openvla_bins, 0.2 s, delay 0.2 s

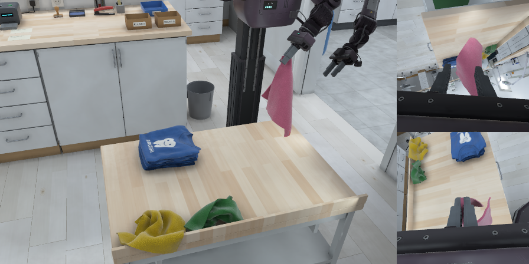R 324 -271 1388, -62 77 15, -21 -35 91, 3. L 572 -255 1596, -66 74 -12, 37 18 -91, 40. Base. Camera 1713, 2 -82 -56

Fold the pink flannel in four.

127 129 127 128 128 128 0 127 129 127 128 128 128 93 128 128 128
